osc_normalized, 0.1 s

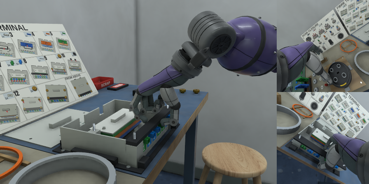R 336 -63 39, 1 0 -100, 100 0 1, 17, tips 16 24 106, 17 69 108, 6 43 68, -10 42 60. L 411 353 255, 0 0 -100, -100 0 0, 96, tips 15 12 123, 21 -106 124, 4 -106 125, -13 -107 122. Base. Camera 156 400 245, 41 -88 -25, -91 -42 -1

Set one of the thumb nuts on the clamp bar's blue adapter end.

[0.000, 0.000, 0.000, 0.000, 0.000, 0.000, 0.63, 0.000, 0.000, 0.000, 0.000, 0.000, 0.000, 0.000, 0.004, 0.008, 0.000, -0.003, 0.009, 0.000, 0.000, 0.000, 0.000, 0.000, 0.000, -1.00, 0.000, 0.000, 0.000, 0.000, 0.000, 0.000, 0.000, 0.000, 0.000, 0.000, 0.000, 0.000, 0.000, 0.000, 0.000]
